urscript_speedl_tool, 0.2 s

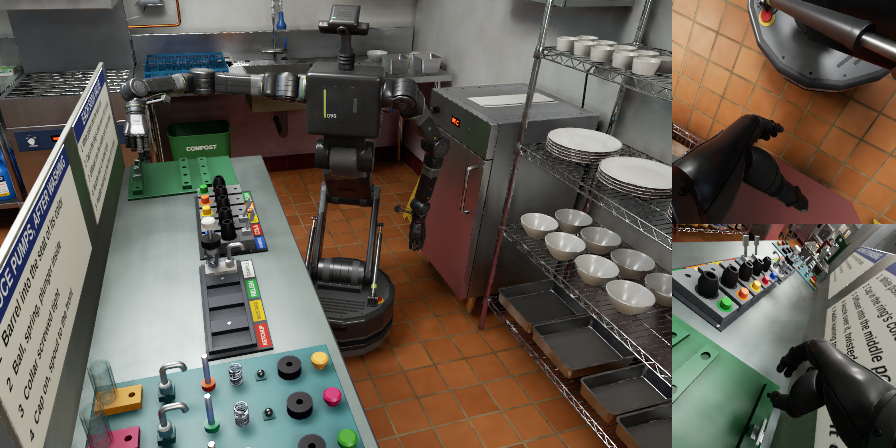R -641 665 1600, -6 100 -3, 31 -1 -95, 29, tips 15 25 124, 24 69 125, 7 69 125, -10 40 66, -22 39 59. L 400 1276 2101, 12 68 72, 11 -73 67, 96, tips 15 12 123, 21 -106 124, 4 -106 125, -13 -107 122, -28 -104 102. Base. Camera 1705, 1 50 87, 100 -2 0

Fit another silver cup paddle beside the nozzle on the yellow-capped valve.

speedl(in_tool([-0.117, -0.166, 0.028, 0.00, 0.00, 0.00]), a=5) # right
rq_move(178) # right
set_thumb([0.000, 0.000, 0.000]) # right
set_index([0.000, 0.000, 0.000]) # right
set_middle([0.000, 0.000, 0.000]) # right
set_ring([0.000, 0.000, 0.000]) # right
set_little([0.000, 0.000, 0.000]) # right
speedl(in_tool([0.002, 0.001, -0.001, 0.00, 0.00, 0.00]), a=5) # left
rq_move(0) # left
set_thumb([0.000, 0.000, 0.000]) # left
set_index([0.000, 0.000, 0.000]) # left
set_middle([0.000, 0.000, 0.000]) # left
set_ring([0.000, 0.000, 0.000]) # left
set_little([0.000, 0.000, 0.000]) # left
set_base([0.000, 0.000, 0.00])
